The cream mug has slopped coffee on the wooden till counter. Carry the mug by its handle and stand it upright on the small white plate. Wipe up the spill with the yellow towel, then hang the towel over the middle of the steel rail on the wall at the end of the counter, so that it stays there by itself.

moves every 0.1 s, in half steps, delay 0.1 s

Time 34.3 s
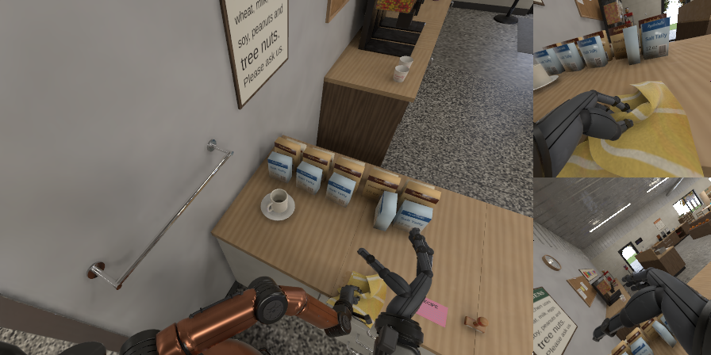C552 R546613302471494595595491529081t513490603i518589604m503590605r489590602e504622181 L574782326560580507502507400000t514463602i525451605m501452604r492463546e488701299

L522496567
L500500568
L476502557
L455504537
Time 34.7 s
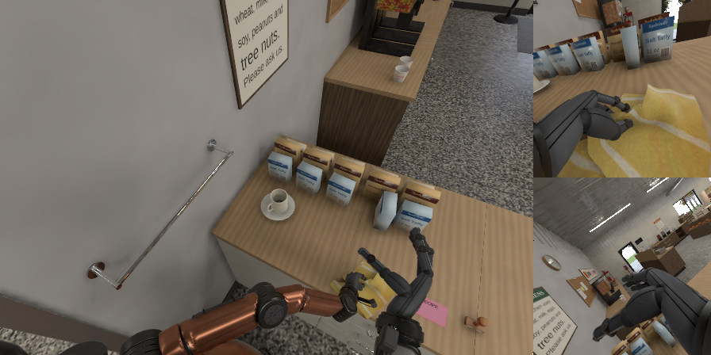C552 R546613302471495595595491529081t513490603i518589604m503590605r489590602e504622181 L577782340560580507503507400000t514463602i525451605m500452604r492463546e485706302

L442506510
L437510482
L443512456
L456514435
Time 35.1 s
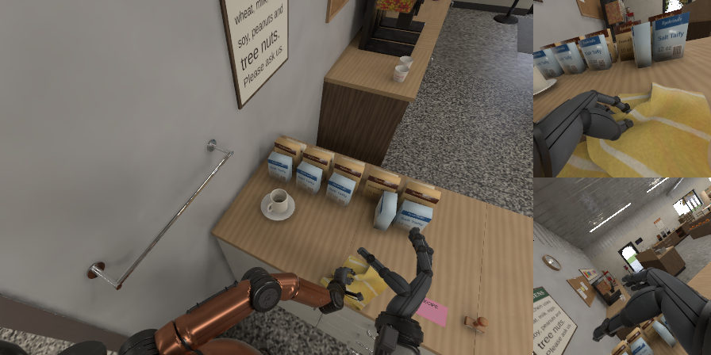C552 R545613302471494595595491529081t513490603i518589604m503590605r489590602e504622181 L564782339560579508503508400000t515463602i525451605m501452604r492463546e482696310

L478512425
L500510422
L524508435
L545504455
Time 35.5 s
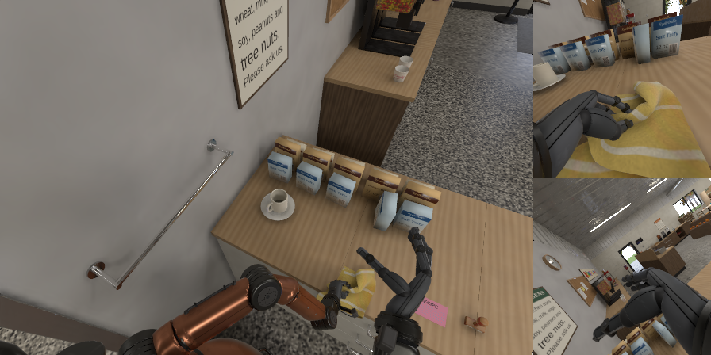C552 R545613302471495595595491529081t513490603i518589604m503590605r489590602e504622181 L563782326560579508503508400000t515463602i525451605m501452604r492463546e485694306

L558502484
L562498512
L557496538
L546496559
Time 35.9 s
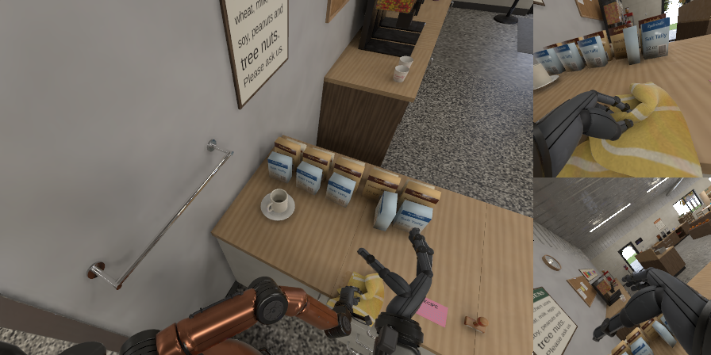C552 R546613302471495595595491529081t513490603i518589604m503590605r489590602e504622181 L575781326560580507503507400000t514463602i525451605m500452604r492463546e488701299

L522498569
L498500568
L474502555
L457504537
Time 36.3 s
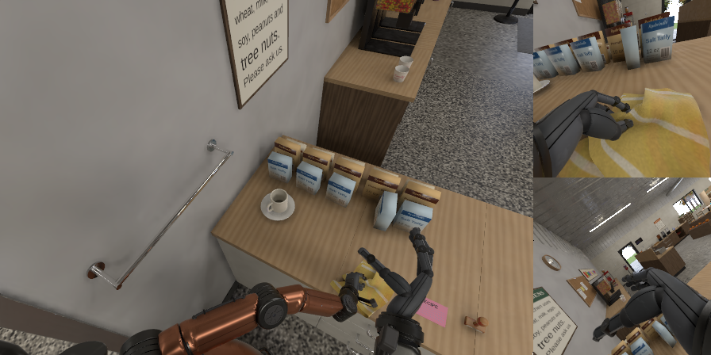C552 R546613302471495595595491529081t513490603i518589604m503590605r489590602e504622181 L577781340560580507503507400000t514463602i525451605m500452604r492463546e485706303

L465502521
L484502506
hold
hold
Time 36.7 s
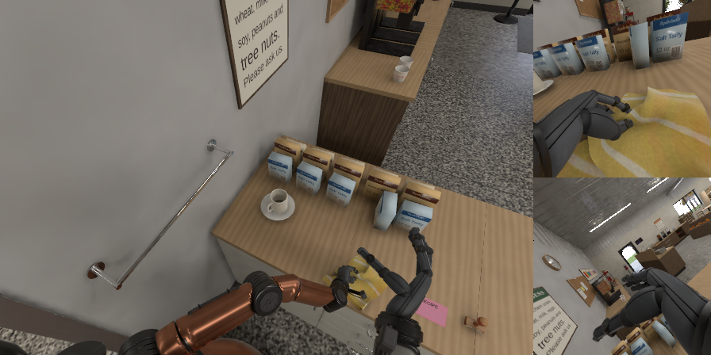C552 R546613302471495595595491529081t513490603i518589604m503590605r489590602e504622181 L572782344560579507503507400000t515463602i525451605m500452604r492463546e484702307

hold
L498486502
L496466504
L492440508
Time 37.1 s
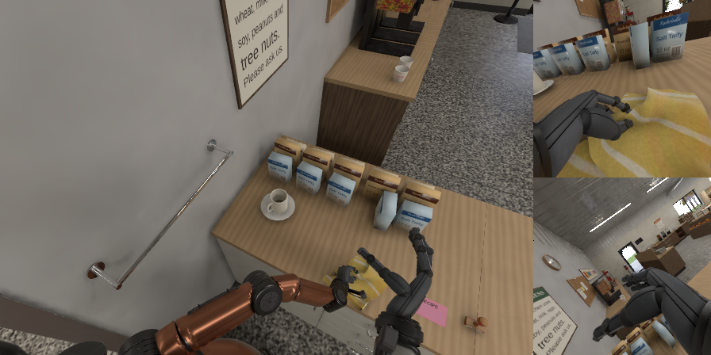C552 R546613302471495595595491529081t513490603i518589604m503590605r489590602e504622181 L571780344560580507503507400000t514463602i525451605m500452604r492463546e483699308

L486418514500498500500
L477406525500494500500
L469402533502490502500
L465404537502488504500
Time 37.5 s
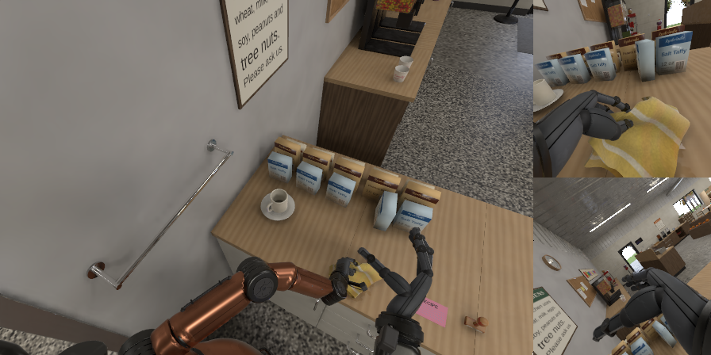C552 R546613302471494595595491529081t513490603i518589604m503590605r489590602e504622181 L567762348560580510506508400000t514463602i525451605m500452604r492463546e479681314

L463406539502486504500
L465414537502486504500
L469426533500488504500m504515492
L477444525500492502500
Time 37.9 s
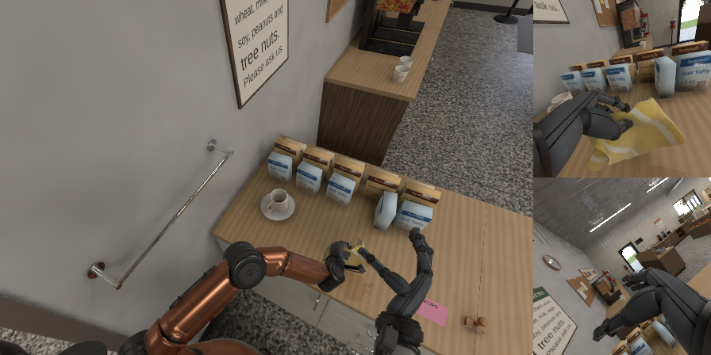C552 R546613302471494595595491529081t513490603i518589604m503590605r489590602e504622181 L559743356556581517515509402000t514463602i525451605m500452604r492463546e472666317

L486462516
L494482508502498500500
L498494502
hold
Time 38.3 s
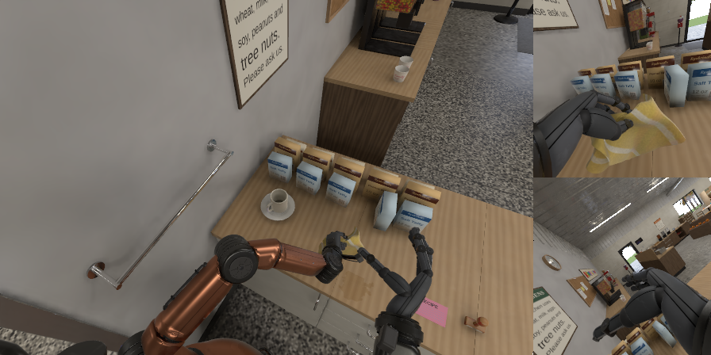C552 R546613302471495595595491529081t513490603i518589604m503590605r489590602e504622181 L556736359555581519518510402000t514463602i525451605m501451604r492463546e470663317

hold
hold
hold
hold
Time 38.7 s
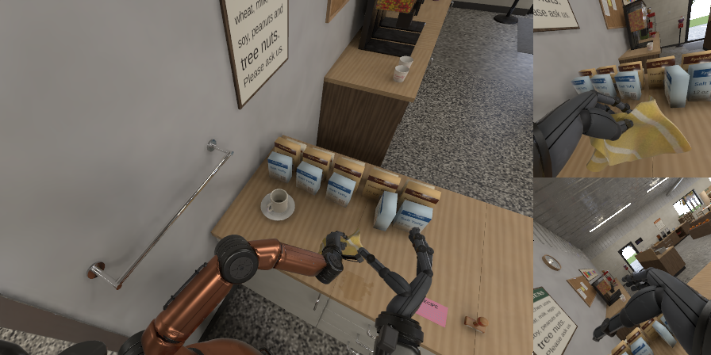C552 R546613302471495595595491529081t513490603i518589604m503590605r489590602e504622181 L556736359555581519518510402000t514463602i525451605m501451604r492463546e470663317

hold
hold
hold
hold
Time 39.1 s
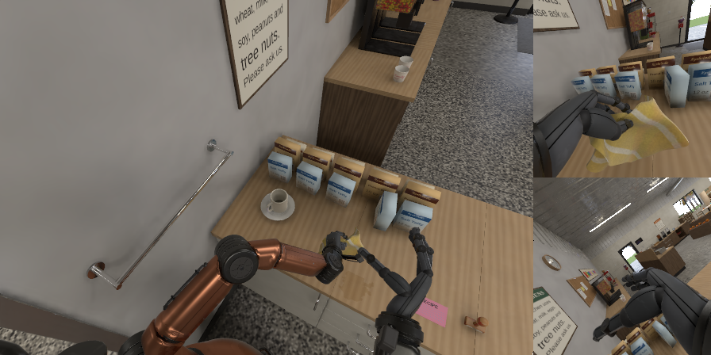C552 R546613302471495595595491529081t513490603i518589604m503590605r489590602e504622181 L556736359555581519518510402000t514463602i525451605m501451604r492463546e470663317

hold
hold
hold
hold
